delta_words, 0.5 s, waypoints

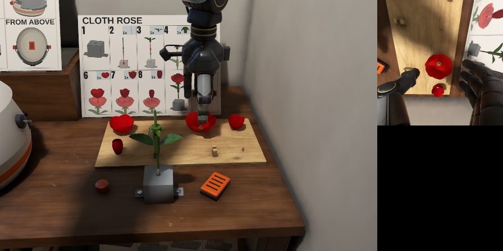R 36 386 697, 0 100 3, -6 -3 100, 99, tips 0 -62 176, 30 60 178, 0 60 178, -30 60 178. Base. Camera 482, 1 55 83, 100 -1 0

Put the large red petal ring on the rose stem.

R right 1 down 12 near 1 tipaway 0 close 4t500503500i500499500m500500499r500499500 B500500500
